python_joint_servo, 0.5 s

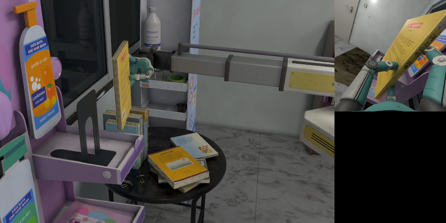R joints -50 171 188 92 -100 -1, 350 735 497, -87 50 4, 50 87 3, 82, tips 0 12 132, 57 41 144, -53 37 145. Torso joints 708. Camera -711 1054 915, 83 -34 -44, -38 -93 1
arm.servo_j([-0.874, 0.171, 0.188, 1.608, -1.748, -0.026])
arm.gripper.move(0.082)
arm.move_thumb(0.000, 0.012, 0.132)
arm.move_index(0.057, 0.041, 0.144)
arm.move_middle(-0.053, 0.037, 0.145)
torso.move(0.708)

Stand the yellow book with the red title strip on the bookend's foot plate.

arm.servo_j([-0.984, 0.158, 0.174, 1.645, -1.511, -0.037])
arm.gripper.move(0.079)
arm.move_thumb(0.000, 0.021, 0.123)
arm.move_index(0.057, 0.033, 0.145)
arm.move_middle(-0.047, 0.027, 0.146)
